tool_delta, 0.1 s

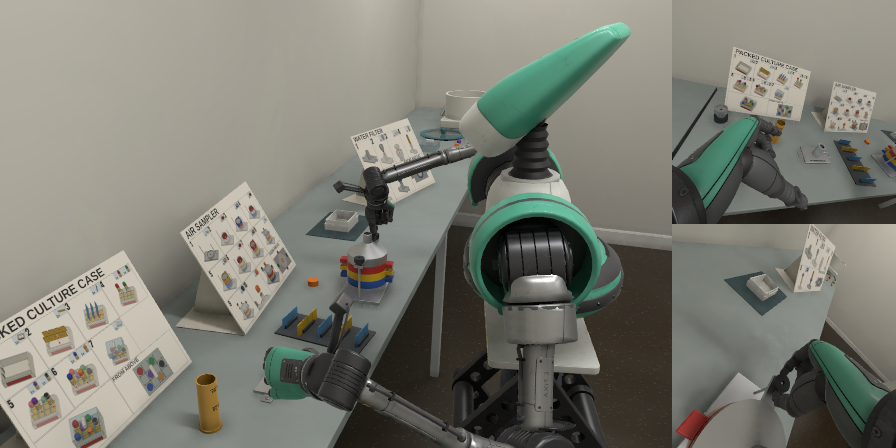R 106 698 1707, 1 100 0, 20 0 98, 13, tips 13 27 124, 15 66 125, 7 45 62, -10 43 56, -22 41 51. L -63 586 878, 15 57 81, 98 1 -19, 68, tips 15 9 124, 15 -103 125, 6 -44 74, -10 -40 66, -21 -39 60. Base. Camera 828, 0 36 93, 100 1 0

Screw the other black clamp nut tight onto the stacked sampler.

R500501499499500449502t502498500i501502500m500500501r500500500l501499501 L500500500500500500499t500500500i500500500m500500500r500500500l500500500 B500500500
